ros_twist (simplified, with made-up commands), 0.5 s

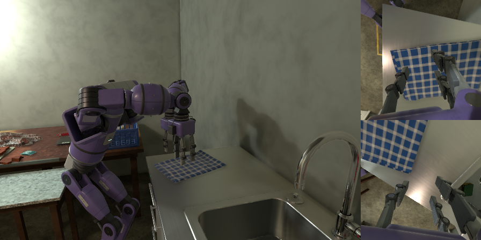R 630 -211 1064, 0 0 -100, 86 -50 0, 61. L 493 -4 1011, 0 1 -100, 54 84 1, 61. Camera 942 -1040 1463, -35 90 -26, 94 35 -2

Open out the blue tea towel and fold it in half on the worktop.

right_twist: {linear: {x: 0.058, y: -0.006, z: -0.062}, angular: {x: 0.01, y: 0.01, z: -1.18}}
right_gripper: {position: 0.059}
left_twist: {linear: {x: -0.051, y: -0.118, z: -0.083}, angular: {x: -0.05, y: 0.05, z: -0.19}}
left_gripper: {position: 0.059}
